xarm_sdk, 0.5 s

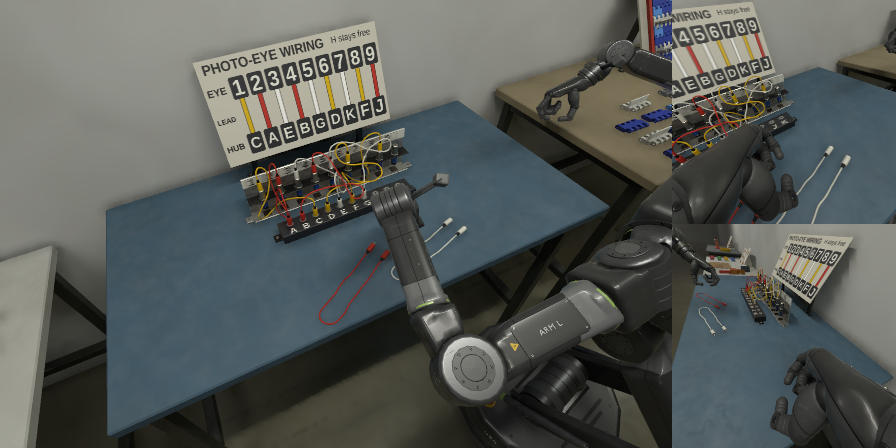R 434 -269 163, -27 38 -88, 82 57 0, 9, tips 17 30 106, 18 64 107, 6 44 74, -10 40 66, -21 39 60. L 437 298 139, -19 -43 -88, -92 40 0, 12, tips 17 -28 106, 18 -67 108, 7 -44 74, -10 -40 66, -21 -39 60. Base. Camera 50 787 785, 56 -37 -74, -60 -80 -6
right.set_servo_cartesian([434.0, -268.6, 163.5, -179.9, -27.9, 125.0])
right.set_gripper_position(82)
right.move_thumb(17.3, 29.5, 106.0)
right.move_index(17.6, 64.0, 107.5)
right.move_middle(6.3, 43.7, 73.9)
right.move_ring(-9.7, 40.3, 66.0)
right.move_little(-21.4, 38.9, 59.7)
left.set_servo_cartesian([436.7, 298.2, 139.5, -179.9, -28.3, -113.8])
left.set_gripper_position(108)
left.move_thumb(17.3, -27.8, 106.3)
left.move_index(17.6, -66.5, 107.6)
left.move_middle(6.5, -43.5, 73.9)
left.move_ring(-9.7, -40.4, 66.2)
left.move_little(-21.0, -38.6, 59.5)
base.move(0.0, 0.0, 0.0)

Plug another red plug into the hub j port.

right.set_servo_cartesian([433.4, -268.3, 163.7, -179.9, -28.0, 125.0])
right.move_thumb(16.9, 29.7, 105.8)
right.move_index(17.3, 63.0, 107.3)
right.move_middle(6.2, 44.0, 73.6)
right.move_ring(-9.8, 40.5, 66.0)
right.move_little(-21.2, 38.8, 59.7)
left.set_servo_cartesian([445.9, 366.1, 75.0, -179.9, -28.2, -82.6])
left.move_thumb(17.3, -27.8, 106.4)
left.move_index(17.6, -66.6, 107.5)
left.move_middle(6.5, -43.6, 73.4)
left.move_ring(-9.8, -40.4, 66.3)
left.move_little(-20.7, -38.6, 59.5)
